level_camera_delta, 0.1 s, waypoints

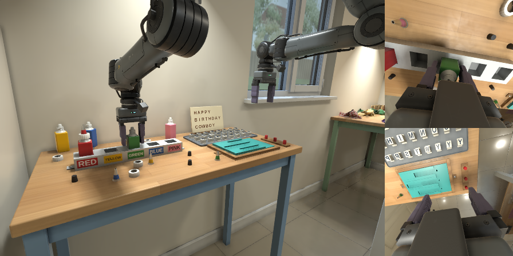R 316 63 871, 0 100 0, 85 0 52, 94. L -214 206 676, 0 100 0, 85 0 52, 54. Base. Camera 269, 0 22 98, 100 -2 0

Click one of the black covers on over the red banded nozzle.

R499500500 L504435514500501500500 B500500500
